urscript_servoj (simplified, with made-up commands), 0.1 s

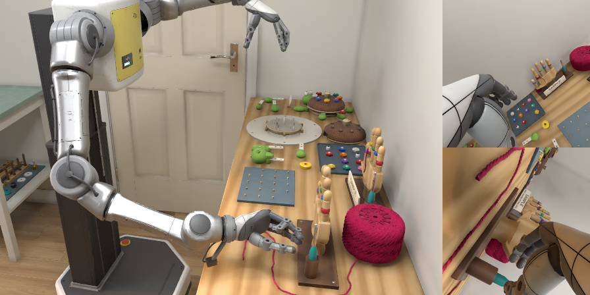R joints 9 39 -18 70 -15 22 -31, 709 -452 87, 95 -26 -15, 26 96 2, 30, tips 15 28 134, 26 74 135, 7 73 136, -11 43 70. L joints 85 54 -61 135 67 -99 95, 556 84 440, 0 0 -100, -100 0 0, 104, tips 9 10 133, 25 -112 135, 6 -113 135, -11 -113 131. Torso joints 816. Base. Camera 720 -1289 731, -20 88 -43, 98 22 0
right: servoj([0.1564, 0.6752, -0.3225, 1.2182, -0.2641, 0.3855, -0.5324])
right: rq_move(182)
right: set_thumb([0.015, 0.028, 0.134])
right: set_index([0.026, 0.074, 0.135])
right: set_middle([0.007, 0.073, 0.136])
right: set_ring([-0.011, 0.043, 0.070])
left: servoj([1.4880, 0.9473, -1.0569, 2.3544, 1.1656, -1.7305, 1.6556])
left: rq_move(0)
left: set_thumb([0.009, 0.010, 0.133])
left: set_index([0.025, -0.112, 0.135])
left: set_middle([0.006, -0.113, 0.135])
left: set_ring([-0.011, -0.113, 0.131])
set_torso([0.816])
set_base([0.000, 0.000, 0.0000])

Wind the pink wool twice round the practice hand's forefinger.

right: servoj([0.0860, 0.6929, -0.3015, 1.3356, -0.2836, 0.3387, -0.5145])
right: rq_move(183)
right: set_thumb([0.015, 0.027, 0.134])
left: servoj([1.4874, 0.9467, -1.0580, 2.3522, 1.1638, -1.7296, 1.6539])
set_base([0.000, 0.000, -0.0001])
